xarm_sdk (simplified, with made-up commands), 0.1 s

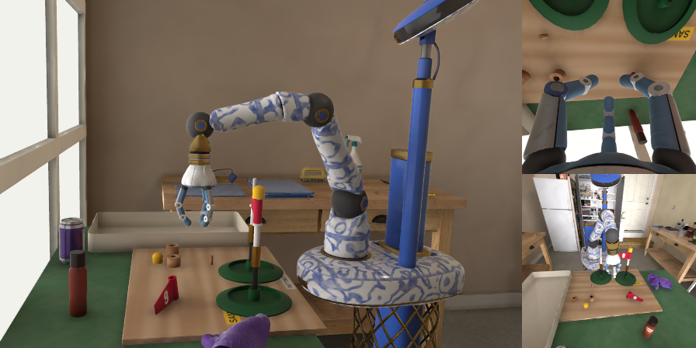R 558 54 189, 2 9 -100, 63 77 8, 36, tips 0 -26 146, 23 13 146, -23 13 147. Base. Camera 905 1341 521, -37 -92 -15, -93 37 4
arm.set_servo_cartesian([557.6, 53.8, 189.1, 175.3, -2.5, 141.0])
arm.set_gripper_position(218)
arm.move_thumb(0.0, -26.4, 146.5)
arm.move_index(22.9, 13.1, 146.3)
arm.move_middle(-22.5, 12.8, 146.7)
base.move(0.0, 0.0, 0.0)

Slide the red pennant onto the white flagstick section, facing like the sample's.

arm.set_servo_cartesian([597.5, 89.2, 156.9, 173.7, -2.4, 141.6])
arm.set_gripper_position(219)
arm.move_thumb(0.0, -25.8, 146.9)
arm.move_index(23.0, 13.1, 146.3)
arm.move_middle(-22.1, 12.5, 146.6)
base.move(0.1, 0.0, 0.0)
